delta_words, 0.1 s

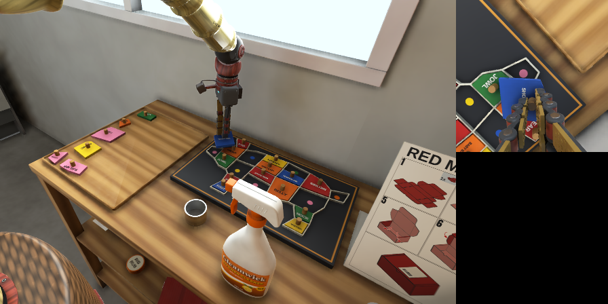R 15 501 737, 0 100 0, -27 0 96, 10. Base. Camera 1450, 4 63 78, 100 -6 0

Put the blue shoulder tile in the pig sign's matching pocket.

R right 44 near 16 cw 19 close 10 B500500500
